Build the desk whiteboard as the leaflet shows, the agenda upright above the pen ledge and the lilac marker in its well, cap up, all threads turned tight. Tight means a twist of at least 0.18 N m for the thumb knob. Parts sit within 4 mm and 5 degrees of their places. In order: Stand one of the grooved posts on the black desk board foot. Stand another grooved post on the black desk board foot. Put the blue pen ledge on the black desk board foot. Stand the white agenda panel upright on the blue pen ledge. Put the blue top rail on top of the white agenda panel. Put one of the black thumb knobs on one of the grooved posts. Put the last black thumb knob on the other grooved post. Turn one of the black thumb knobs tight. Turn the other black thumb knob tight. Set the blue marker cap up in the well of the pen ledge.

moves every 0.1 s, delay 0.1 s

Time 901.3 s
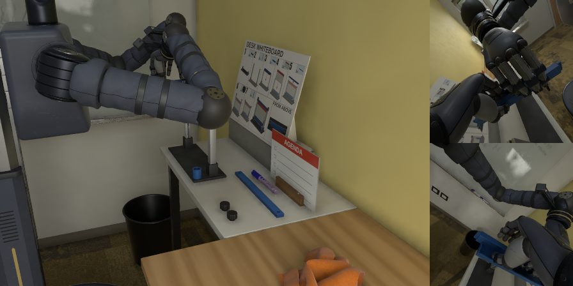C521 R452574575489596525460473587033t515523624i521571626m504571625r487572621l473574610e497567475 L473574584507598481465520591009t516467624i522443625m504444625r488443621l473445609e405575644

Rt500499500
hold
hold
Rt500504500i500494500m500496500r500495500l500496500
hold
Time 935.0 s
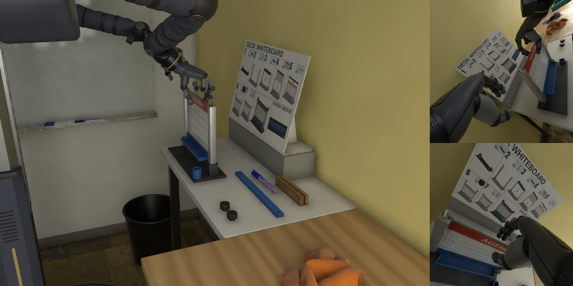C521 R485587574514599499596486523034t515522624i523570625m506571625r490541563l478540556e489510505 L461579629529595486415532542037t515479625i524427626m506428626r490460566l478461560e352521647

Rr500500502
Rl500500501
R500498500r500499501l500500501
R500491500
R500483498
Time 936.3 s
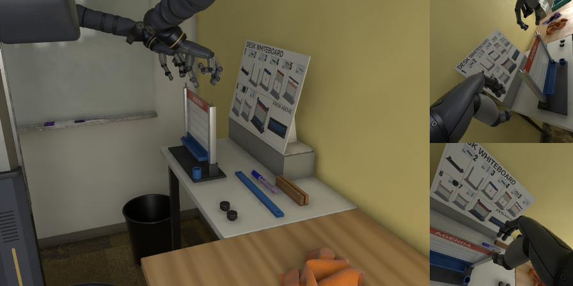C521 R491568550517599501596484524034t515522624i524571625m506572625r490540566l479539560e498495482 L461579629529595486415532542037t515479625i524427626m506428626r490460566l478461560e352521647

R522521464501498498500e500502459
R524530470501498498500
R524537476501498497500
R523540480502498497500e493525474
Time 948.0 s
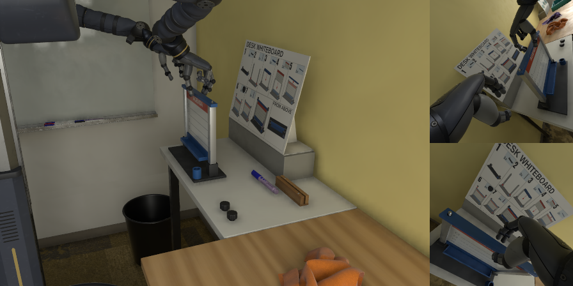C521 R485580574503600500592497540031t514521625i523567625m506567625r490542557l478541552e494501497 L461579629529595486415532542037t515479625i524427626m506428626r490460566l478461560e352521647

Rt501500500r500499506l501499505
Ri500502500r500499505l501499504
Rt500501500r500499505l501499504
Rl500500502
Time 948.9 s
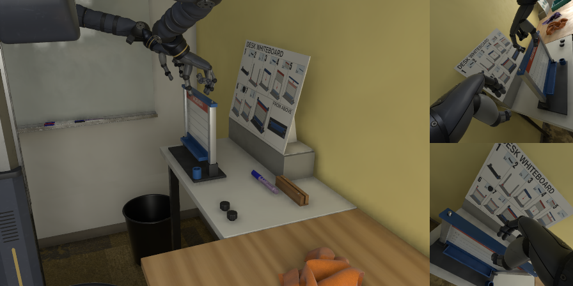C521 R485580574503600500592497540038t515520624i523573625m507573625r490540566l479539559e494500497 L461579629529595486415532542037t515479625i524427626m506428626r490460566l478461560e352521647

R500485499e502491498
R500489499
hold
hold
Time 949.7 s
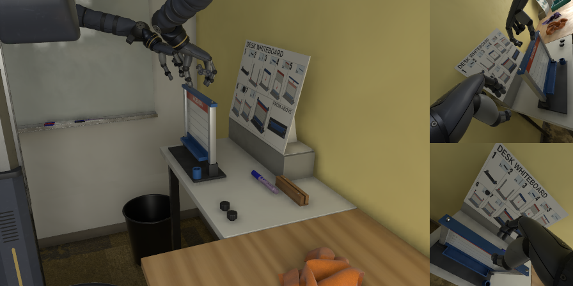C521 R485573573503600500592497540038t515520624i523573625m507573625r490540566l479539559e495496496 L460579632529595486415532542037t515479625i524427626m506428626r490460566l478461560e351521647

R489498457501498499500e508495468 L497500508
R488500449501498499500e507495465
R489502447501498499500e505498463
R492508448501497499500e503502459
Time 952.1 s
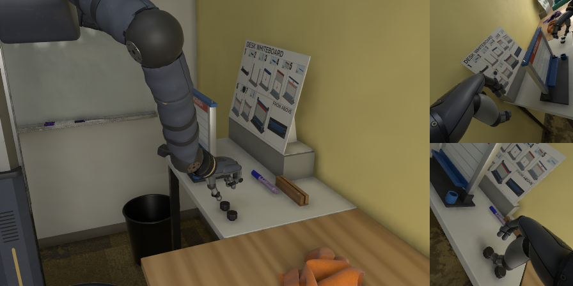C521 R505628494519595524559469575038t515520624i523573625m506573625r490540566l479539559e475521424 L458579639530594486415533542037t515479625i524427626m506428626r490460566l478461560e349520647

R502506502494500505500
R503511503488500509500
R502514504486500511500
R501515504486500511500
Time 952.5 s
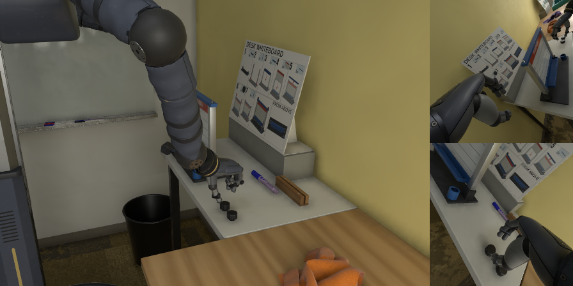C521 R506630494513598515561480577038t515520624i523573625m506573625r490540566l479539559e477521426 L458579638530594486415533542037t515479625i524427626m506428626r490460566l478461560e349520647

R501516503490500508500
R501516501495500504500
R499511499
hold
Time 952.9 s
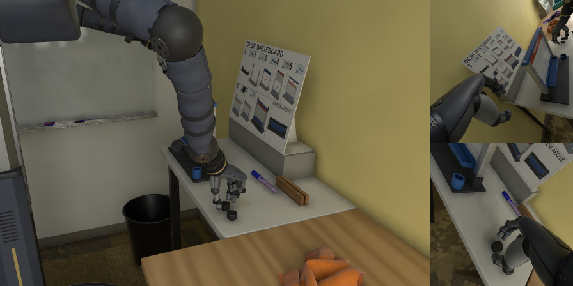C521 R506638495500600500561499579038t515520624i523573625m506573625r490540566l479539559e483522435 L458579639530594486415533542037t515479625i524427626m506428626r490460566l478461560e349520647

hold
hold
Rt500504500i500496500m500495500
Rt500505500
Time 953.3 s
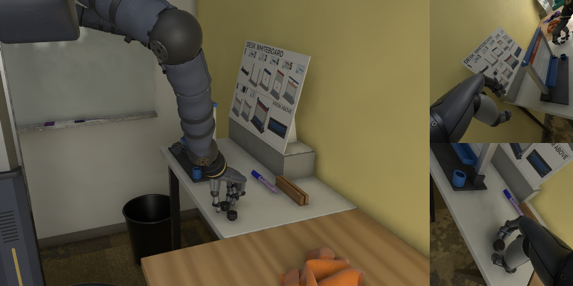C521 R505639494501600500562499579038t515520624i523573625m506573625r490540566l479539559e483522435 L458579638530594486415533542037t515479625i524427626m506428626r490460566l478461560e349520647

Rt500505500i500496500m500494500
Rt500504500i500496500m500494500
Rt500504500i500496500m500494500
Rt500504500i500495500m500494500
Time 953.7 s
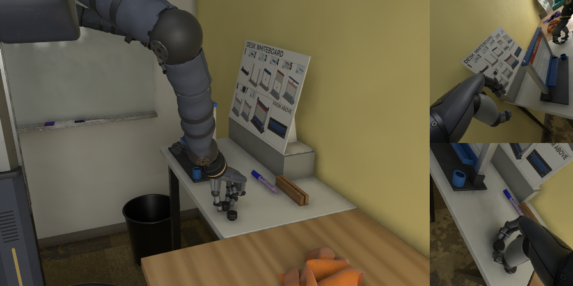C521 R505638494501600500562499579027t515526624i523568625m506566626r490540566l479539559e483522435 L458579639530594486415533542037t515479625i524427626m506428626r490460566l478461560e349520647

Rt500499500i500495500m500500499
Ri500495500m500500499
Ri500495500
Rt500507498i500499499m500496499
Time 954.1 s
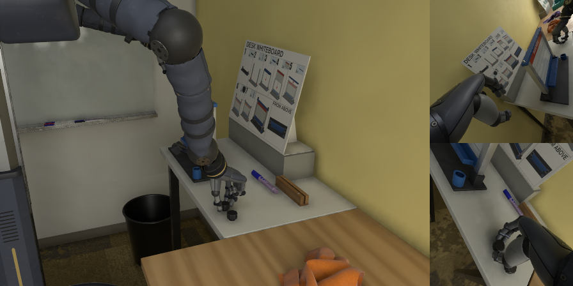C521 R506638494501600500562499579024t515525625i524563626m507564625r490540566l479539559e483522435 L458579639530594486415533542037t515479625i524427626m506428626r490460566l478461560e349520647

Rt501514497i500498499m500494498r500501498l500500498
Rt501516496i499497498m499494498r500500497l501500497
Rt501513497i499495498m499494498
R500495500i499494498r500500497l501501498
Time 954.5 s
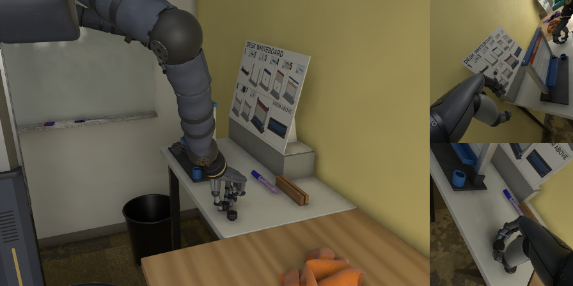C521 R505638494501600500562499579020t515528624i524563625m506563625r490540563l479539557e483522435 L458579639530594486415533542037t515479625i524427626m506428626r490460566l478461560e349520647

R500489500m500493497r500500497l500500498
R501481500l500500498
R500477500r500500497l500500498e503482491
R500485500e500489492
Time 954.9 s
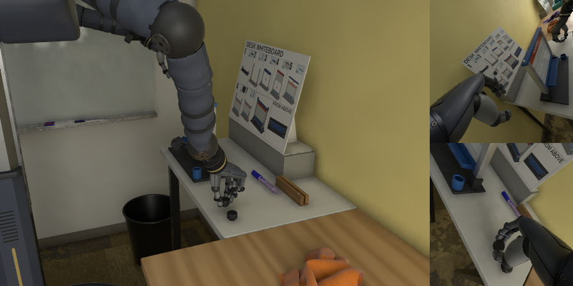C521 R506634494501600500562499579020t515528624i524563625m506563625r491540561l479540555e484518434 L458579639530594486415533542037t515479625i524427626m506428626r490460566l478461560e349520647

R500495500m500494498r500501497l500501498
hold
hold
R494492505500499500500r499501499l500501499
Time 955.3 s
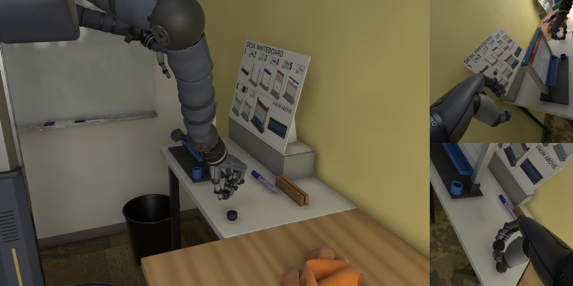C521 R506630494501600500562499579020t515528624i524563625m506563625r491541557l479541552e484515432 L458579639530594486415533542037t515479625i524427626m506428626r490460566l478461560e349520647

R488482510500497500500e502489496
R482472516500495500500e501485492
R477465521500494500500r500501499e501483492
R474462523500494500500t501513497m500493498e500484492
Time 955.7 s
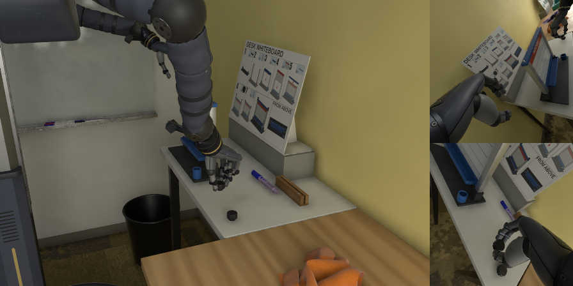C521 R501623499501600501558499581020t515528624i524563625m506563625r490542557l478542551e484511430 L458579639530594486415533542037t515479625i524427626m506428626r490460566l478461560e349520647

R474462523500494500500t501515496i499493498m500492497r500501499e499487493
R476463525500493500500t501516496m499491497e500490495
R478464529500493501500t501517495i498492498m499491496e503493502
R479466532500493501500t501514496i498494498e508493510
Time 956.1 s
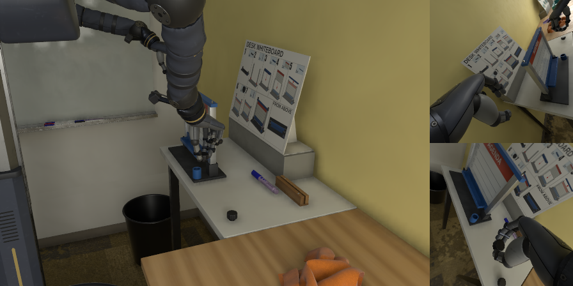C521 R490606509501600501550499586020t515528624i524563625m506563625r490543556l478542551e484505427 L458579639530594486415533542037t515479625i524427626m506428626r490460566l478461560e349520647

R480468535500493500500t501512497m500493497
R483470538500493500500i499495498
R485472540499493500500i500495499m500494498
R486475543499493500500
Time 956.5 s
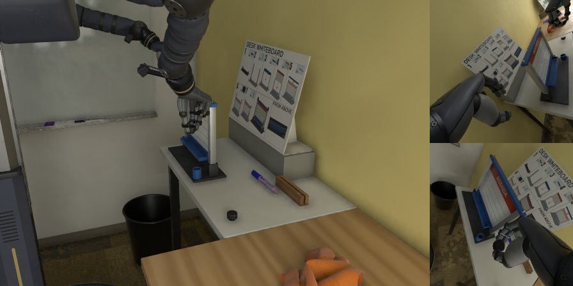C521 R481591524501600501541499591020t515527624i523563625m506563625r490543556l478542551e489501435 L458579639530594486415533542037t515479625i524427626m506428626r490460566l478461560e349520647

R487477544500492501500t500512497e517489544
R489478545501492500500e515485547
R490479546501493500500
R490480546500493500500
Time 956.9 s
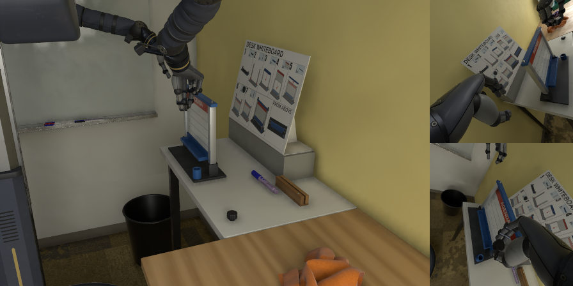C521 R475581543501600500530500595020t515528624i524563625m506563625r490543556l478542551e497496454 L458579639530594486415533542037t515479625i524427626m506428626r490460566l478461560e349520647

R491481547500492500500
R492482547500491500500e502480548
R493483548500490500500e498477549 Le500500500
R494485549500488500500e494476549
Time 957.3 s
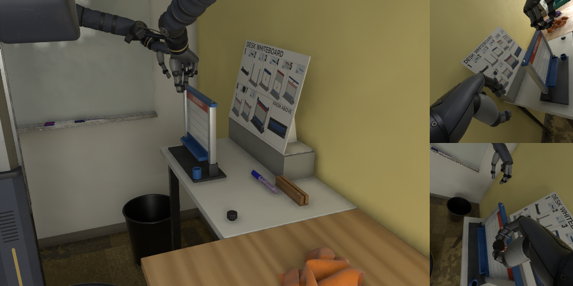C521 R471573564501600500518500598020t515528624i524563625m506563625r490543556l478542551e499489475 L458579639530594486415533542037t515479625i524427626m506428626r490460566l478461560e349520647

R496488549500486500500t501513497i499494498m500493497e491482546
R500493546500484500500t501514497i499493498m500492497e490492539
R503497544501482501500t501517495i498492497m500491496e490504534
R505500541501481500500e490513530
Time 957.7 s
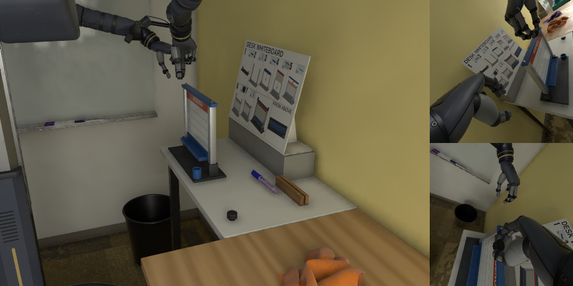C521 R469568586501600499497501600020t515527624i524562625m506563625r490543556l478542551e496481496 L458579639530594486415533542037t515479625i524427626m506428626r490460566l478461560e349520647

R506502537501481500500e492531522
R505503527501485500500e494535513
R503505515501491500500
R501504507501495500500
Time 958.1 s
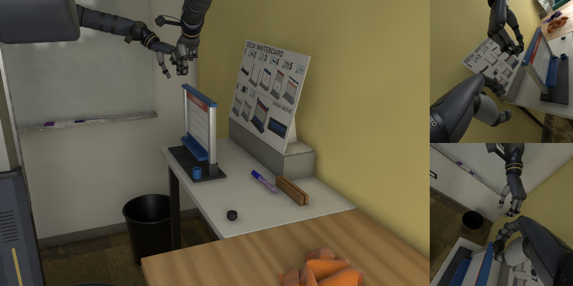C521 R471569603500600500469500595020t515528624i523562625m506563625r490543556l478542551e491494507 L458579639530594486415533542037t515479625i524427626m506428626r490460566l478461560e349520647

R500504501500498500500
Rt501512497i500495499m500493497
hold
hold
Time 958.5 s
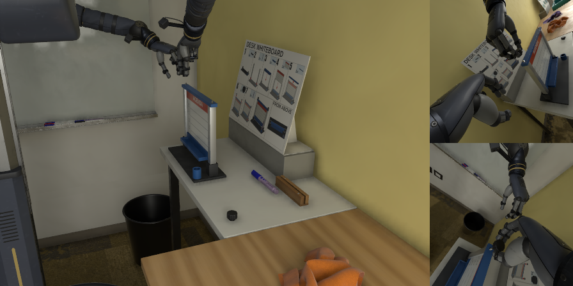C521 R472570603500600500467500594020t515527624i523562625m506563625r490543556l478542551e491495507 L458579639530594486415533542037t515479625i524427626m506428626r490460566l478461560e349520647

R500501500t500512497 L500500500
R500503500501500500500
R500506499501500499500
R500510499502501499500
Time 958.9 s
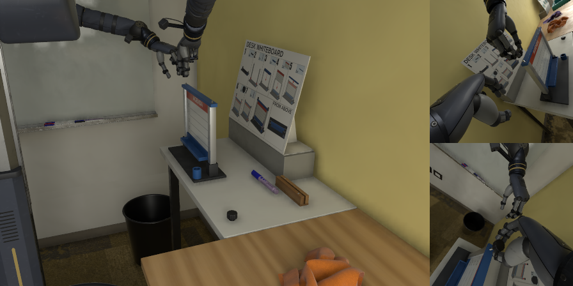C521 R472571604500600500467500594020t515527624i524563625m507563625r490543556l478542551e491496507 L458579639530594486415533542037t515479625i524427626m506428626r490460566l478461560e349520647

R500512499502501499500
R501508499
R501503500
R500503500
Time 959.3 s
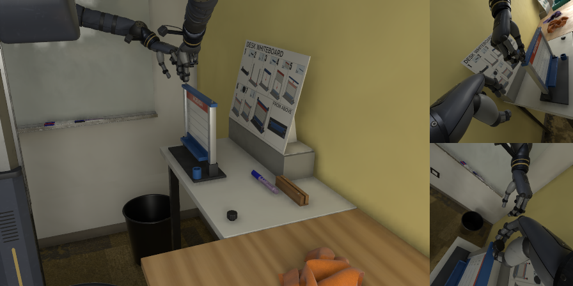C521 R472575603502600502468498595020t515527624i524562625m507563625r490543556l478542551e491498507 L458579639530594486415533542037t515479625i524427626m506428626r490460566l478461560e349520647

R500504500
R500504499
R500503500
hold
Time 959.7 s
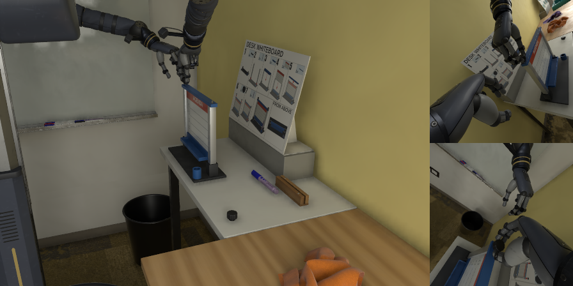C521 R472576603502600502468498595020t515527624i524562625m507563625r490543556l478542551e490499507 L458579639530594486415533542037t515479625i524427626m506428626r490460566l478461560e349520647

R499501499t501513497
Rt501515496i498494498m499492497
Rt502516496i498493498m499491497
Rt502517495i499492497m499491496
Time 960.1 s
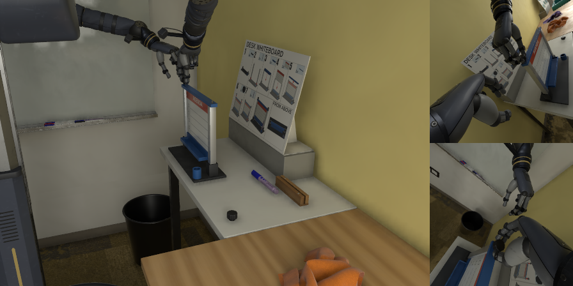C521 R472576603502600502468498595020t515527624i523562625m506563625r490543556l478542551e490499507 L458579639530594486415533542037t515479625i524427626m506428626r490460566l478461560e349520647

R501498500
R501494500m500491496
R501494502t501514496i499494498m500492497
R501496503501500500500t501516495i498493498
R500499502t501517495m500491496
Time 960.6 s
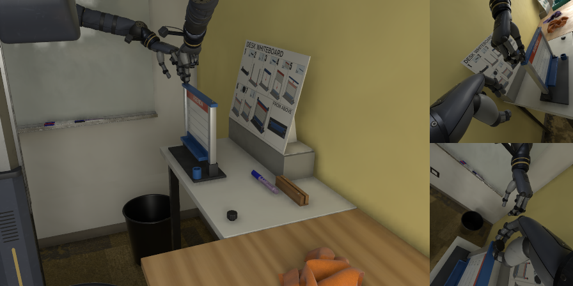C521 R472575604502600502468498595020t515527624i524562625m506562625r490543556l478542551e491499507 L458579639530594486415533542037t515479625i524427626m506428626r490460566l478461560e349520647

R500502500t501515496i499494498m500492496
R500504499t501512497i499495498m500493497
R500504499
R500503500i499495499
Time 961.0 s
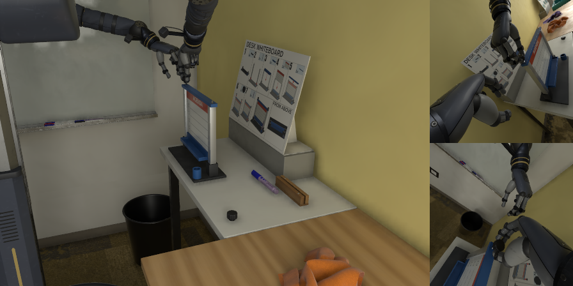C521 R472576604502600503467498595020t516527624i524562625m506563625r490543556l478542551e490499507 L458579639530594486415533542037t515479625i524427626m506428626r490460566l478461560e349520647

R500503500t501514497i499494499
R500503499t501515496i499493498m500492497
Rt501517495i499492497m500491496
hold
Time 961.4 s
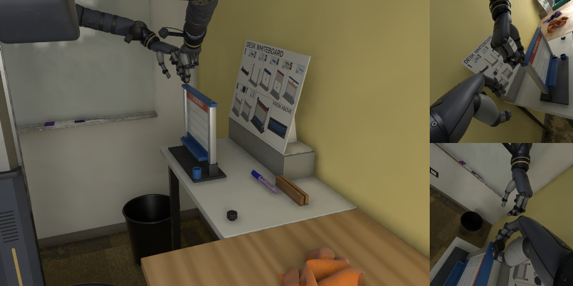C521 R472576604502600503468497595020t516527624i523562625m506563625r490543556l478542551e490500507 L458579639530594486415533542037t515479625i524427626m506428626r490460566l478461560e349520647

Ri499493498
hold
R500499499
R500496499
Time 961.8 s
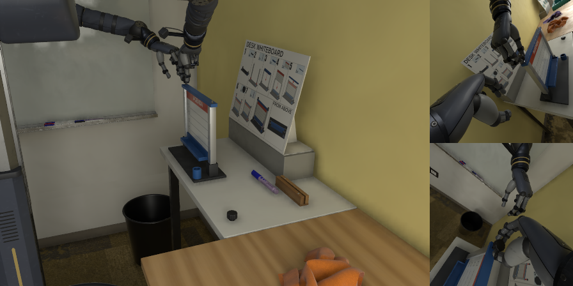C521 R472576604502600503468497595020t516528624i524562625m507562624r490543556l478542551e490500507 L458579639530594486415533542037t515479625i524427626m506428626r490460566l478461560e349520647

R500497498t500514496i499494498m499492497
R499498497t500512497i499495499m499494498e501495501
R499501498
R499502499
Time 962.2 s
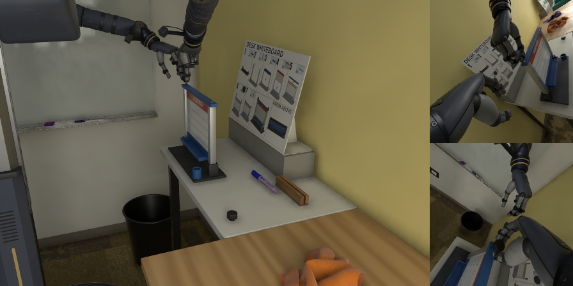C521 R472575604502600503468498595020t515527624i524563625m506563625r490543556l478542551e491498507 L458579639530594486415533542037t515479625i524427626m506428626r490460566l478461560e349520647

R500503500
R500503500
R500503500
hold
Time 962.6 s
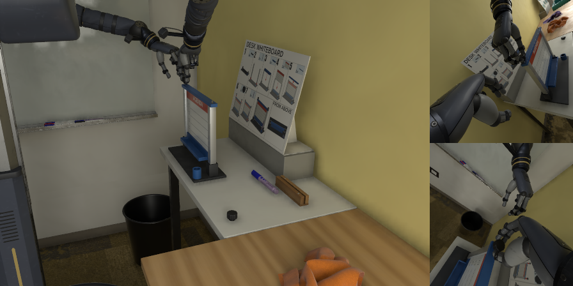C521 R472576604502600503468498595020t515527624i524563625m506563625r490543556l478542551e491499507 L458579639530594486415533542037t515479625i524427626m506428626r490460566l478461560e349520647

R499501499
hold
R500501500
Rt501513497i499493498m500492497
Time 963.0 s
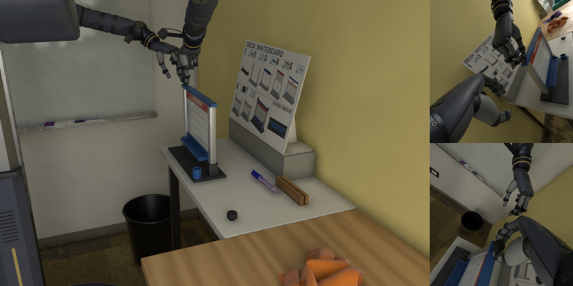C521 R472576603502600503468498595020t515528624i524563625m506563625r490543556l478542551e491499507 L458579639530594486415533542037t515479625i524427626m506428626r490460566l478461560e349520647

Rt501515496
R500501500500501500500t501517495i498492497m500491496
R500501499500507500500
R500502499499515500500e500487504
R500502500499520500500i499493498e500495501
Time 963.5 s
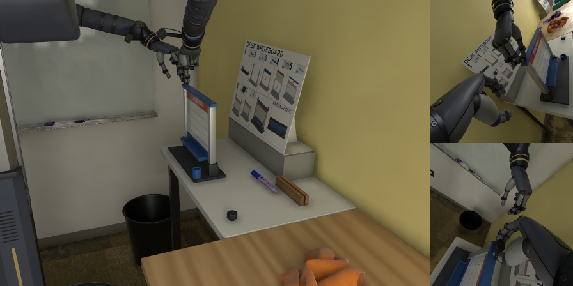C521 R472577603502600503475498597020t514527624i523562625m506562625r490543556l478542551e491497507 L458579639530594486415533542037t515479625i524427626m506428626r490460566l478461560e349520647

R499502500500523500500e501511494
R500502500501524500500e500526491
R501501500500527500500e497536490
R501502500500535500500
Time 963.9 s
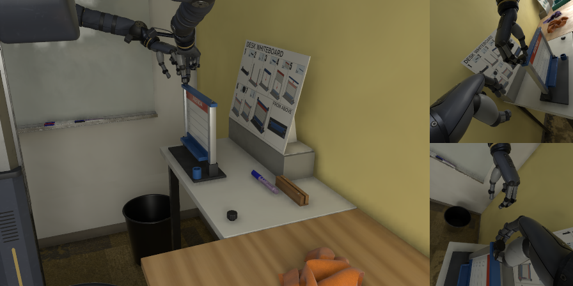C521 R472577603502600502509498600020t514528624i523562625m506563625r490543556l478542551e491501506 L458579639530594486415533542037t515479625i524427626m506428626r490460566l478461560e349520647

R501502500500544500500
R501501501500547499500e480529518
R500501501500547499500e471541521
R501501500500548499500e465538525
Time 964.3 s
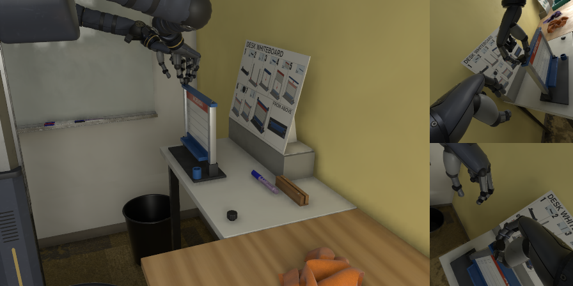C521 R472577604503600500567498574020t514528624i523562625m506563625r490543556l478542551e485514509 L458579639530594486415533542037t515479625i524427626m506428626r490460566l478461560e349520647

R501501499500544500500t504517496
R500502499500526500500
R499501499499509499500
R500501499
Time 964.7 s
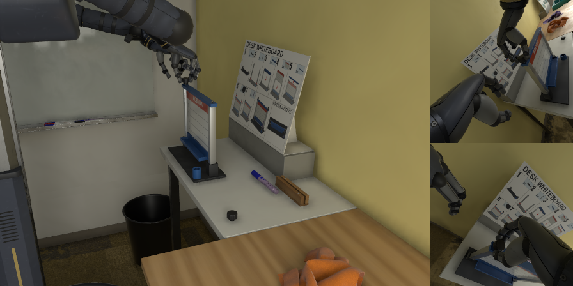C521 R472577604503600500594498533020t515528624i523562625m506563625r490543556l478542551e473525518 L458579639530594486415533542037t515479625i524427626m506428626r490460566l478461560e349520647

hold
R501501499500500500500t501512497i499494498m500494498
Rt500503499i500498499m500498499
Rt500499500i500501500m500501500
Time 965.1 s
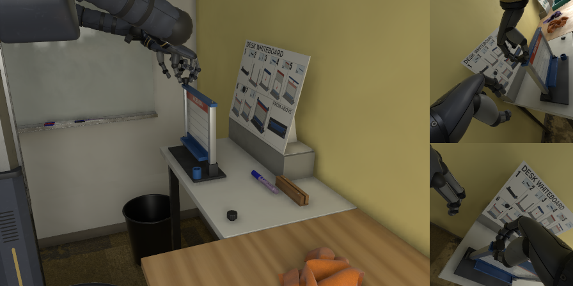C521 R472577603503600499594497533021t515527624i523563625m506563625r490543556l478542551e473525519 L458579639530594486415533542037t515479625i524427626m506428626r490460566l478461560e349520647

Rt500498500i500502500m500502500
R500501500t500497500i500504500m500503500
Rt500496500i500505500m500505500r500500501
Rt500495500i500508500m500508500r500497503l500498504
Rr500498506l500499503
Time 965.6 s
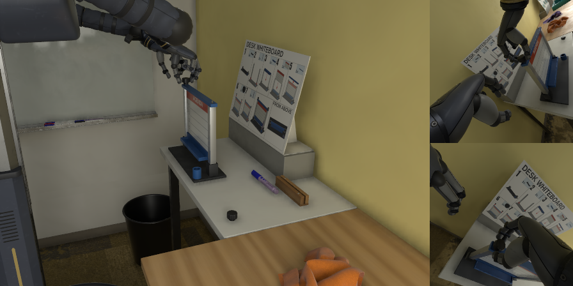C521 R472577603503600499594497533028t515523624i524567625m506567625r490543556l478542551e473525519 L458579639530594486415533542037t515479625i524427626m506428626r490460566l478461560e349520647

Rt500498500r500499504l501498506
Rr500500503l501499504
Rr500500502l501499504
Rm500500501r500500502l500500502
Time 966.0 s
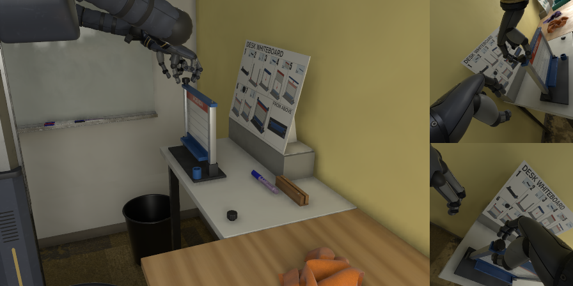C521 R472577604503600499594497533038t515520624i524573625m506573625r490540562l479539558e473525519 L458579639530594486415533542037t515479625i524427626m506428626r490460566l478461560e349520647

R500497500r500500502 L500499499500499500500
R500490499r500500502l500500501 L501497496500495501500
R500484497r500500502 L501494493500492503500
R504481490500499500500 L501490490500489504500
